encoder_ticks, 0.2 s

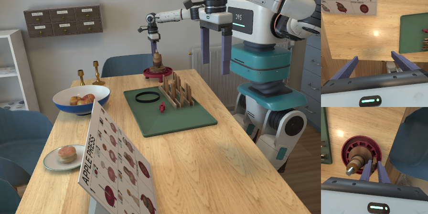R joints 54 84 -59 48 -90 84 -33, 324 -742 122, 0 0 -100, -6 -100 0, 23. L joints 117 60 -90 101 108 -110 44, 420 320 356, 0 0 -100, 0 -100 0, 128. Torso joints 377. Base. Camera 863 1198 640, -25 -88 -40, -95 30 -6
2667,3002,1378,2599,1023,3008,1673,23,3375,2732,1020,3194,3277,802,2546,128,377,0,0,2048

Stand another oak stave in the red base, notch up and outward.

2667,3002,1378,2599,1023,3008,1673,23,3375,2732,1020,3194,3277,802,2546,128,377,0,0,2048
